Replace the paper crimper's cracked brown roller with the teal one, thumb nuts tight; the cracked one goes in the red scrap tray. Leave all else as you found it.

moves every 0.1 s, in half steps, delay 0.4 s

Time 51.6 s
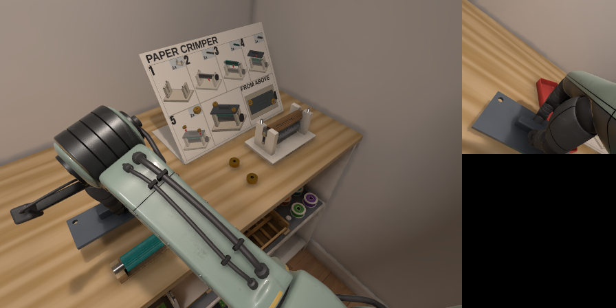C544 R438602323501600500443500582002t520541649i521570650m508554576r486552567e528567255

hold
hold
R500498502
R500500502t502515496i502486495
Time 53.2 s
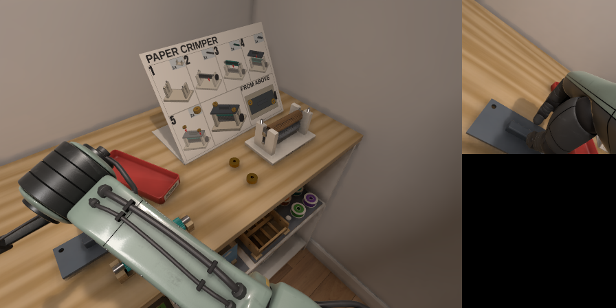C544 R432605319499600500442500582008t519537649i521574650m508553577r486552568e527567255

R581484564t500499500m500500506
R581488564500498498500
R581490564m500500503
R581492564m500501501
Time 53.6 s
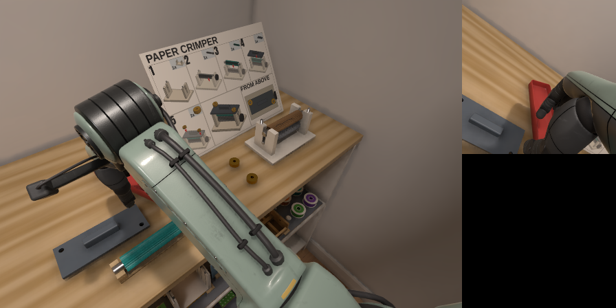C544 R447594330499600500441499581026t519525648i520588650m508552584r486548578e530567256

R581496564500500500500
R581498564500498500500
R581498564
R581500564
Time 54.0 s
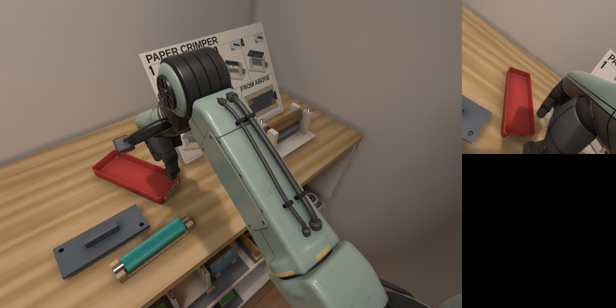C544 R465591344500600500440500580028t519524648i519589650m508552589r486548579e533567259

R581500564502498498500
R581500562
R583500564
R583502564500500498500
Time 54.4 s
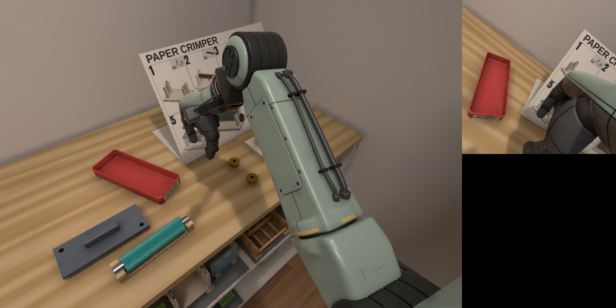C544 R483590359499600499439500579028t519524648i519589650m508552590r486548579e535566264

R581502564500498498500
R579502563
R581502564
R581504564502498500500
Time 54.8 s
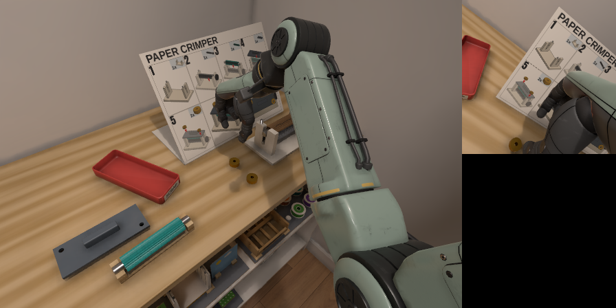C544 R501590373499600500438500579028t519524648i519589650m508552590r486548579e538564273

R577506559
R571508555
R555510543
R537510529
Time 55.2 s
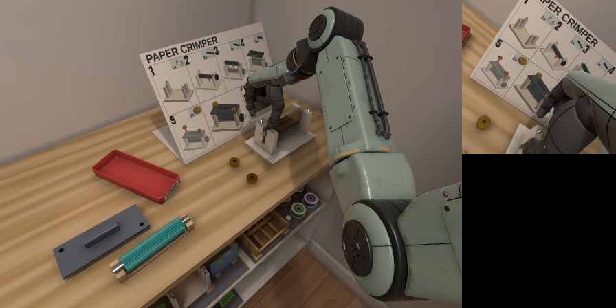C544 R519591387500600499437500578028t519524648i519589650m508552590r486548579e543560285

R518508512
R504502502
hold
hold
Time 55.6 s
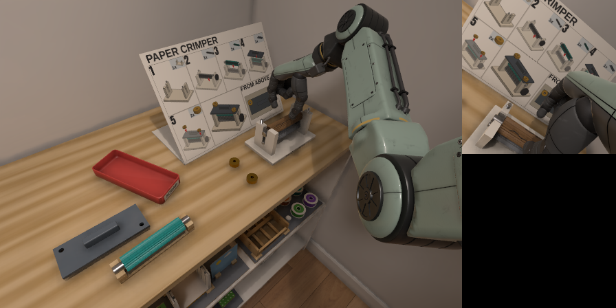C544 R534593399499600500436500577028t519524648i519589650m508552590r486548579e549555296

R498514500500498498500
R498528500
R500534500
R500534500
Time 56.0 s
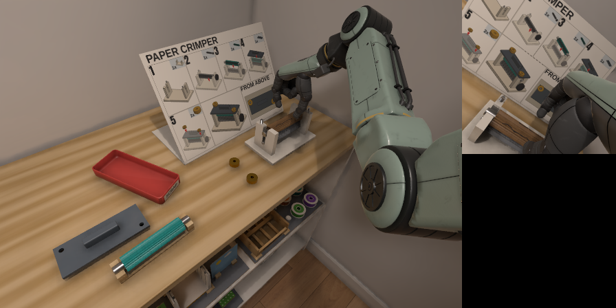C544 R537594401499600500436500577028t519524648i519589650m508552590r486548579e550554297

R500532500
R500524498
R500512498
hold
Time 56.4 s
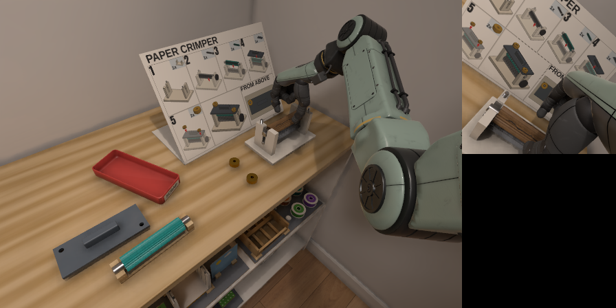C544 R537599401500600500436500577028t519524648i519589650m508552590r486548579e549554297

hold
hold
hold
Rt500503500i500497500
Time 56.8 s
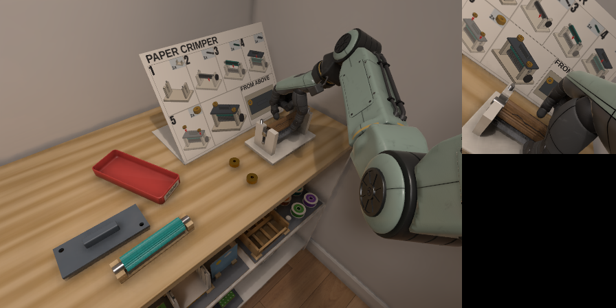C544 R537604401500600500436500577028t519524648i519589650m508552590r486548579e549555296

Rt500504500i500495500
Rt500504500
Rt500504500i500495500
Rt500503500i501495500
Rt500503500i501495500
Rt500503500i501495500
Rt500503500i500495500
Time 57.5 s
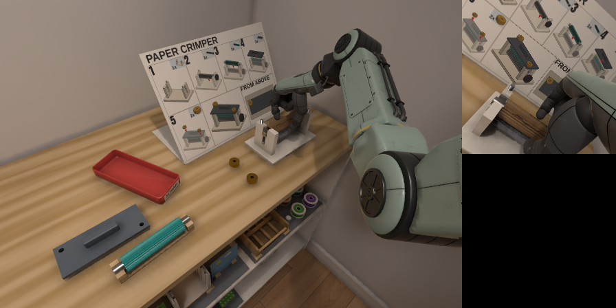C544 R537604401500600500436500577023t519527648i520585650m508552590r486548579e549555296

Rt500503500i499500500
R500500500t500504500
Rt500502500i501495499
Rt501509498i502487497m500500497r500500498
